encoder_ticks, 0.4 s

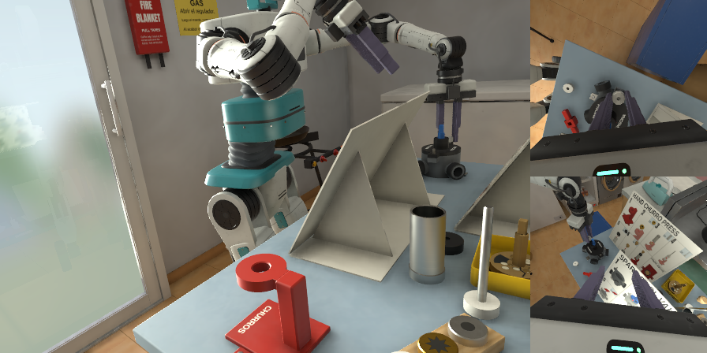R joints 77 43 -44 136 -104 100 51, 415 -106 333, 54 33 -78, 53 -85 0, 64. L joints 96 30 -111 77 -81 73 152, 546 191 91, 0 0 -100, 95 30 0, 29. Torso joints 385. Base. Camera 564 -1017 386, -46 84 -31, 89 44 -12
2919,2536,1549,3600,869,3189,2623,64,3140,2392,783,2929,1130,2882,3779,29,385,0,0,2048

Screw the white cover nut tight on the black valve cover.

2919,2536,1549,3600,869,3189,2623,64,3121,2395,815,2924,1109,2904,3233,22,385,0,0,2048
